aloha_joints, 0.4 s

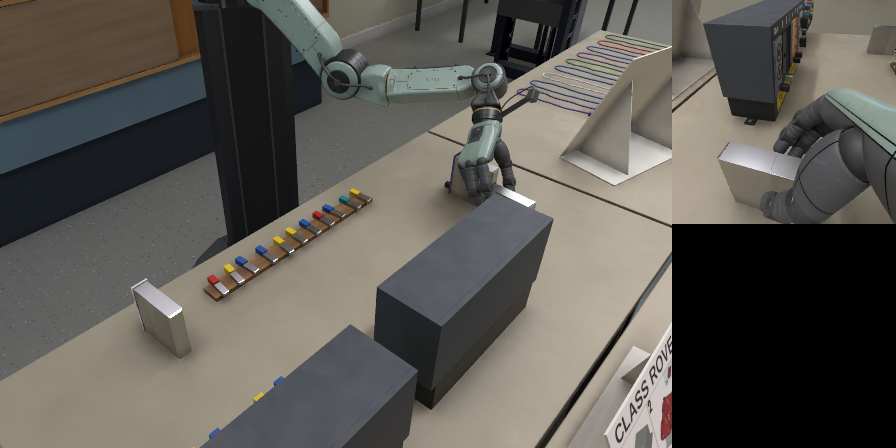R joints -63 38 64 -48 -89 123, 552 544 88, 46 34 -82, 60 -80 0, 45, tips 19 24 149, 31 88 150, 8 88 150, -14 48 80. Torso joints 617. Base. Camera 1484 89 754, -79 9 -60, 11 99 0
[-1.103, 0.658, 1.115, -0.840, -1.560, 2.151, 0.39, 0.019, 0.024, 0.149, 0.031, 0.088, 0.150, 0.008, 0.088, 0.150, -0.014, 0.048, 0.080, 0.617, 0.000, 0.000, 0.000]

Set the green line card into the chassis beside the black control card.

[-1.104, 0.657, 1.118, -0.839, -1.562, 2.150, 0.32, 0.019, 0.029, 0.149, 0.031, 0.083, 0.150, 0.008, 0.083, 0.150, -0.014, 0.048, 0.080, 0.617, 0.000, 0.000, 0.000]
